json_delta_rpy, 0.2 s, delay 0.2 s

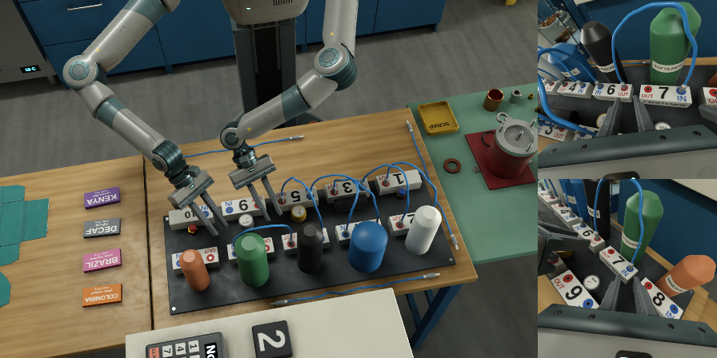R 730 -267 911, 58 41 -70, 62 -78 5, 28. L 718 -104 915, 66 29 -69, 29 -95 -12, 28. Base. Camera 1499 -174 2326, -54 5 -84, 16 99 -5

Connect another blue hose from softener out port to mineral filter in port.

{"right": {"position": {"x": -25.9, "y": -9.6, "z": 1.5}, "rotation": {"roll": -4.4, "pitch": 2.9, "yaw": 2.7}}, "left": {"position": {"x": -28.6, "y": -5.1, "z": 2.4}, "rotation": {"roll": 3.0, "pitch": 5.6, "yaw": -5.7}}}
